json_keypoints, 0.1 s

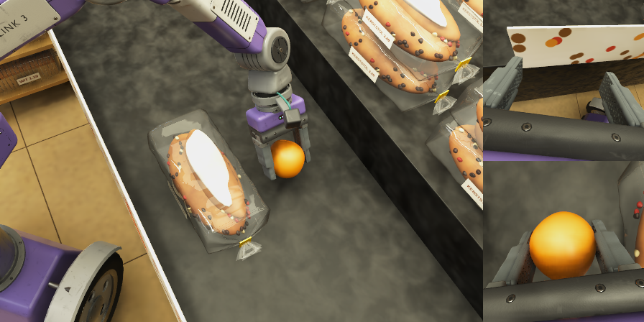R 261 -663 61, -35 -38 -86, -73 68 0, 67. L 384 36 202, 35 -71 -61, -88 -47 4, 94. Camera -199 -682 805, 50 12 -86, 29 -96 4
{"right": {"points": [302.8, -617.7, 163.6, 292.5, -692.8, 61.0, 229.0, -634.0, 60.8]}, "left": {"points": [342.5, 121.7, 275.8, 334.0, 9.7, 204.9, 434.5, 63.2, 199.9]}}

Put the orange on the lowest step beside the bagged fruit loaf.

{"right": {"points": [304.4, -605.0, 204.1, 295.4, -679.1, 101.7, 232.4, -626.7, 102.0]}, "left": {"points": [342.5, 122.0, 275.7, 334.0, 9.9, 204.9, 434.5, 63.4, 199.9]}}
